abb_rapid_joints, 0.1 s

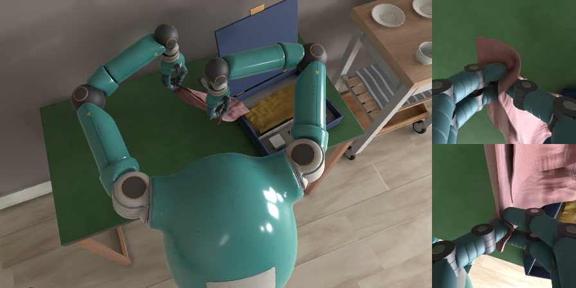R joints 112 50 -62 123 103 -98 153, 360 -50 179, 1 -1 -100, 59 -81 1, 0, tips 0 -4 142, 12 7 143, -12 8 143. L joints 110 47 -63 90 -85 101 4, 520 71 177, 0 -1 -100, 44 -90 1, 0, tips 0 5 142, 12 -6 143, -12 -8 143. Torso joints 413. Base. Camera -230 57 1151, 44 -7 -90, -20 -98 -2
T_ROB_R: MoveAbsJ [112.5,49.8,-62.1,122.7,103.3,-98.0,153.1], vmax, fine, tool0;
T_ROB_R: g_MoveTo 0.0;
T_ROB_R: Set_thumb [0.0,-4.2,141.9];
T_ROB_R: Set_index [11.5,7.0,143.3];
T_ROB_R: Set_middle [-11.5,7.6,143.5];
T_ROB_L: MoveAbsJ [110.1,46.9,-63.1,89.8,-84.9,100.9,4.0], vmax, fine, tool0;
T_ROB_L: g_MoveTo 0.0;
T_ROB_L: Set_thumb [0.0,4.9,142.2];
T_ROB_L: Set_index [11.5,-6.3,143.4];
T_ROB_L: Set_middle [-11.5,-7.7,143.5];
Set_torso [412.7];
Set_base [0.0,0.0,0.0];

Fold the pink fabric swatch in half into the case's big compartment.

T_ROB_R: MoveAbsJ [118.6,50.7,-62.6,117.0,106.8,-98.9,139.8], vmax, fine, tool0;
T_ROB_R: Set_thumb [0.0,17.8,127.8];
T_ROB_R: Set_index [11.5,-8.1,135.9];
T_ROB_R: Set_middle [-11.5,-7.3,136.3];
T_ROB_L: MoveAbsJ [115.6,52.6,-65.3,90.0,-80.5,101.6,8.4], vmax, fine, tool0;
T_ROB_L: Set_thumb [0.0,-17.1,128.0];
T_ROB_L: Set_index [11.5,9.4,135.3];
T_ROB_L: Set_middle [-11.5,9.3,135.5];
Set_base [-0.1,-0.1,0.0];
